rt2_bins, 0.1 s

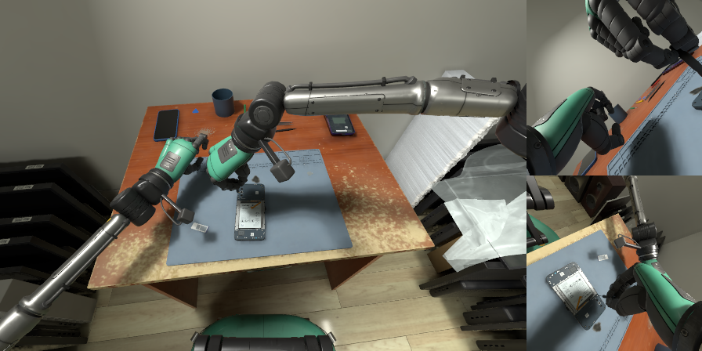R 435 64 846, 23 -10 -97, -31 94 -17, 0, tips 15 36 125, 21 47 122, 4 51 123, -9 33 67, -19 34 62. L 555 162 822, 74 -24 -63, -53 37 -76, 11, tips 17 -29 106, 18 -65 108, 7 -44 74, -10 -40 66, -21 -39 60. Base. Head 0 44. Camera 148 0 1258, 60 0 -80, 0 -100 0

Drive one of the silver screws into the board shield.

0 128 128 128 128 128 112 255 128 128 128 128 128 128 128 128 128 128 128 128 128 128 128 128 128 128 128 128 128 225 128 128 128 128 128 128 128 128 128 128 128 128 128 128 128 128 128 128 128 128
